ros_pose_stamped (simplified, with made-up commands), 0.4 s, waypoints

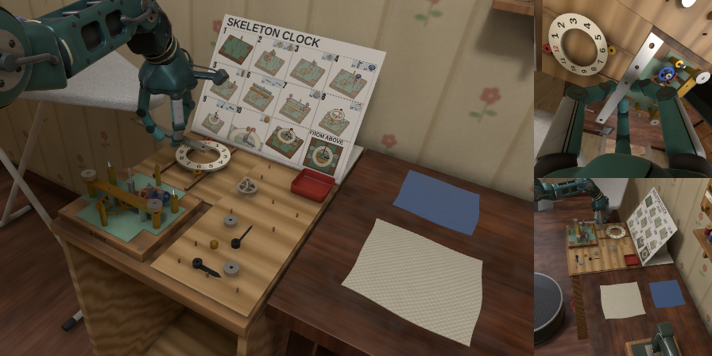R 478 242 879, -1 -1 -100, -95 -32 1, 23, tips 0 -19 153, 17 10 154, -17 10 154. Base. Camera 169 -356 1263, 56 59 -58, 76 -64 9
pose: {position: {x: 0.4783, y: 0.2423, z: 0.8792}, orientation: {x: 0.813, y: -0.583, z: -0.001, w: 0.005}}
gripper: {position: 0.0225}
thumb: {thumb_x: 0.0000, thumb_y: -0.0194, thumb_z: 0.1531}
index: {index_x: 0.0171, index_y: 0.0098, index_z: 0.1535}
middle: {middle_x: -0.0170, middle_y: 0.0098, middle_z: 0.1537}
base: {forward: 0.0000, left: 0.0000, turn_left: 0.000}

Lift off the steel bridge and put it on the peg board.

pose: {position: {x: 0.4786, y: 0.2426, z: 0.8450}, orientation: {x: 0.812, y: -0.583, z: 0.002, w: 0.000}}
gripper: {position: 0.0077}
thumb: {thumb_x: 0.0000, thumb_y: -0.0040, thumb_z: 0.1457}
index: {index_x: 0.0086, index_y: 0.0052, index_z: 0.1498}
middle: {middle_x: -0.0083, middle_y: 0.0050, middle_z: 0.1499}
base: {forward: -0.0001, left: 0.0000, turn_left: 0.000}
